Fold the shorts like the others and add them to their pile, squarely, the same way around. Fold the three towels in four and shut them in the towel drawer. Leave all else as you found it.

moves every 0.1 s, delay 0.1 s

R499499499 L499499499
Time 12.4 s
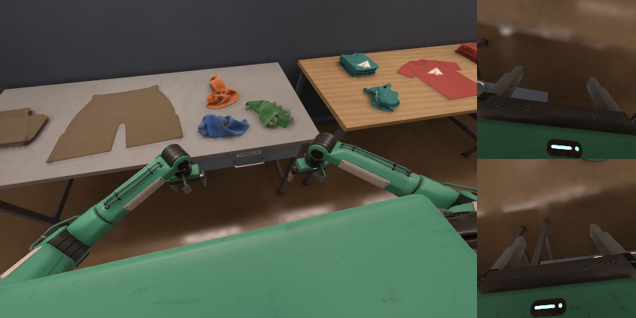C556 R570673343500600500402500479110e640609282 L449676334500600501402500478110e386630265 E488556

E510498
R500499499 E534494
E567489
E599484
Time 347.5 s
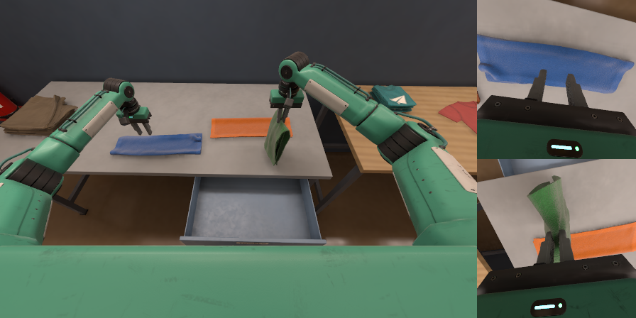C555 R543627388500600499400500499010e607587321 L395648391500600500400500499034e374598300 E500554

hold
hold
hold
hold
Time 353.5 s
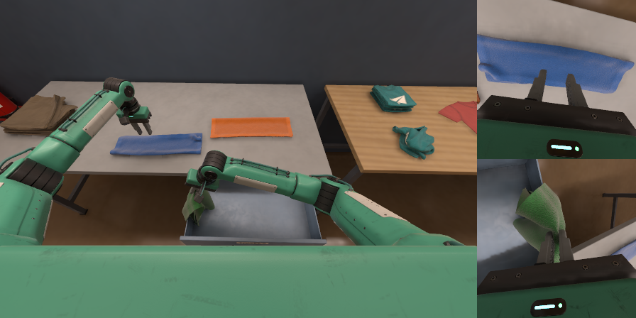C555 R456666328453588500412453502009e572628306 L395648391500600500400500499034e374598300 E500554

hold
hold
hold
hold
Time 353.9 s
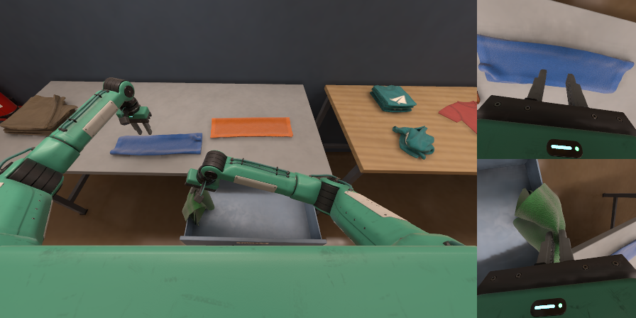C555 R456666328453588500412453502009e572628306 L395648391500600500400500499034e374598300 E500554

hold
hold
hold
hold
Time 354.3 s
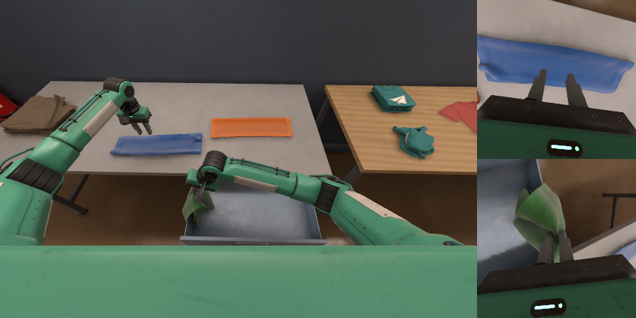C555 R456666328453588500412453502009e572628306 L395648391500600500400500499034e374598300 E500554

hold
hold
hold
hold
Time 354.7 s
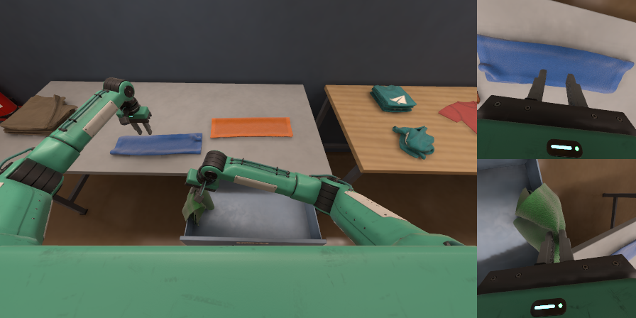C555 R456666328453588500412453502009e572628306 L395648391500600500400500499034e374598300 E500554

hold
hold
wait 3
R504487499500500499500
R507475499500500498500
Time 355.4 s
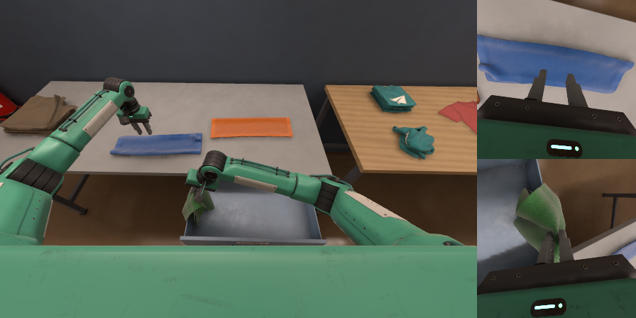C555 R457665328453589499412453502009e572628306 L395648391500600500400500499034e374598300 E500554

R506471499500500498500
R504472499500500497500
R503473499500500497500
R502473499500500497500
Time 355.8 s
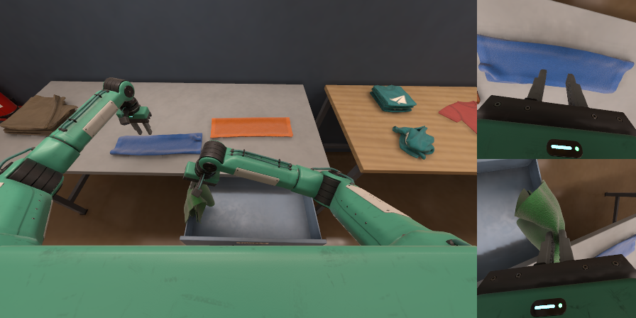C555 R459653328457590500410457502009e572624310 L395648391500600500400500499034e374598300 E500554

R499472499500500497500
R497471499500500496500
R493471499500500495500
R489472499500500495500e477480515
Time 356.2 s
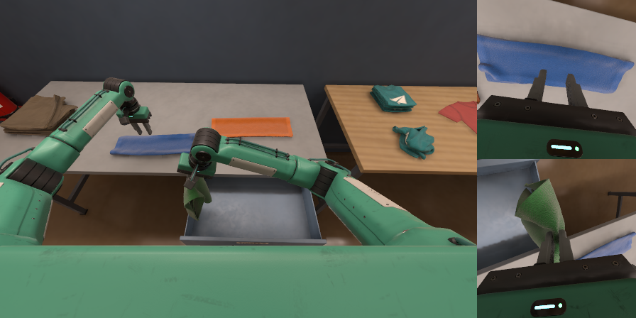C555 R457640328463593500407463502009e565617316 L395648391500600500400500499034e374598300 E500554

R487476499500500495500
R485482499500500496500
R482489499501500497500
R479493499
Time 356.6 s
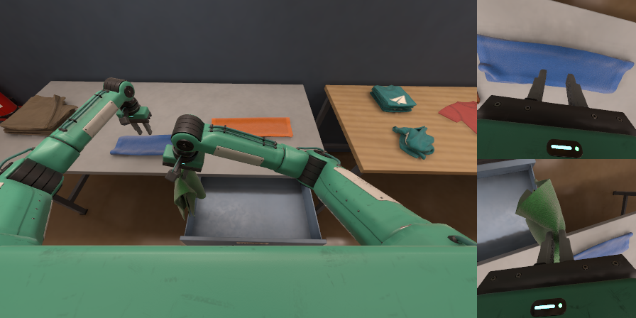C555 R451633328468595500405468502009e558612319 L395648391500600500400500499034e374598300 E500554

R475496498
R472497499
R471497499
R472498499
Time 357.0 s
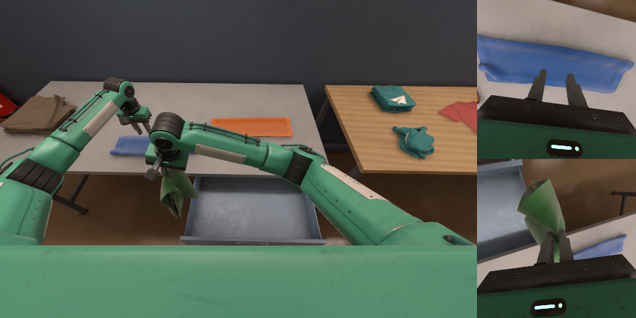C555 R438632328469595500405469502009e543608319 L395648391500600500400500499034e374598300 E500554

R476500499500500501500
R480503498500500502500
R482511498500500503500
R483519499500500504500e492506493
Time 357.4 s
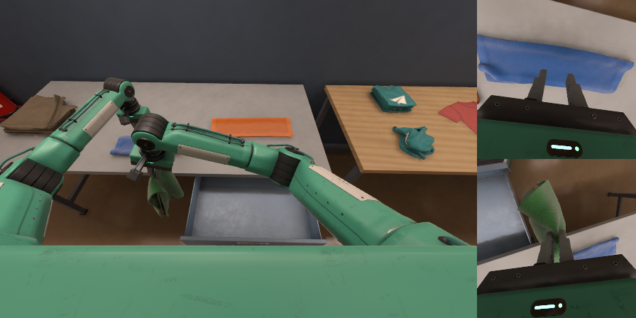C555 R428634327467594500406467502009e535608317 L396648391500600500400500499034e374598300 E500554

R488525499500501504500e497509493
R493526499500501504500
R498526499
R502524499
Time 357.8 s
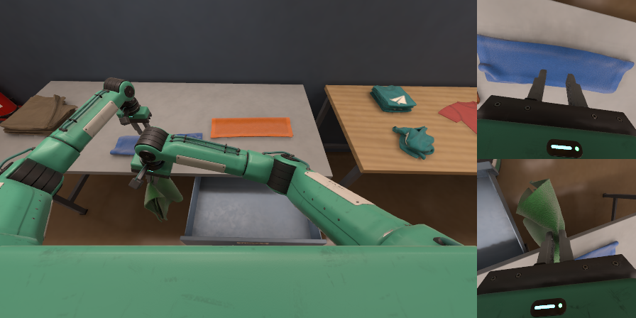C555 R424644328463593500407463503009e535611315 L396648391500600500400500499034e374598300 E500554

R507525498
R509524499
R507515499
hold
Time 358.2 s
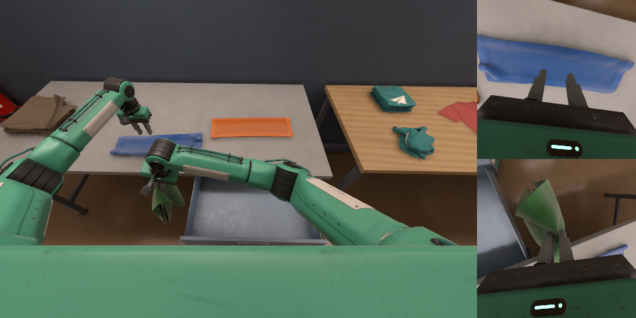C555 R426655328463593500407463503009e538617312 L395648391500600500400500499034e374598300 E500554

hold
hold
hold
hold
